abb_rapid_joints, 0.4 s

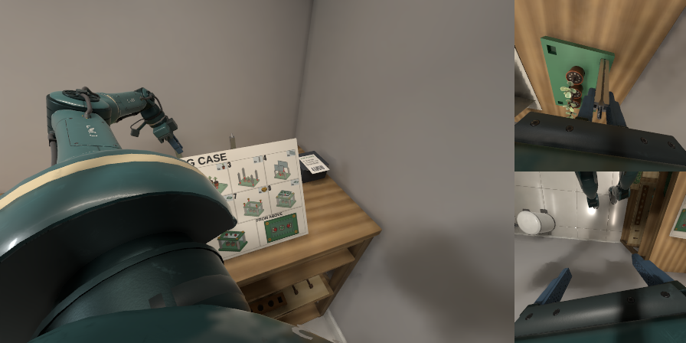R joints 131 39 -94 114 -52 97 -104, 329 -126 383, 0 0 -100, 0 100 0, 110. L joints 57 98 -82 43 -48 73 99, 236 777 134, 32 -10 -94, 31 95 0, 20. Torso joints 480. Base. Head 53 38. Camera 82 68 540, 47 62 -62, 80 -61 0
T_ROB_R: MoveAbsJ [131.3,39.0,-94.2,113.5,-51.8,97.2,-104.2], vmax, fine, tool0;
T_ROB_R: g_MoveTo 110.0;
T_ROB_L: MoveAbsJ [56.6,98.4,-82.1,42.5,-48.1,72.7,98.5], vmax, fine, tool0;
T_ROB_L: g_MoveTo 19.6;
Set_torso [480.2];
Set_base [0.0,0.0,0.0];
Set_head [52.7,38.4];

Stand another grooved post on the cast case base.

T_ROB_L: MoveAbsJ [56.2,97.8,-84.0,42.1,-46.3,71.5,97.6], vmax, fine, tool0;
T_ROB_L: g_MoveTo 0.0;
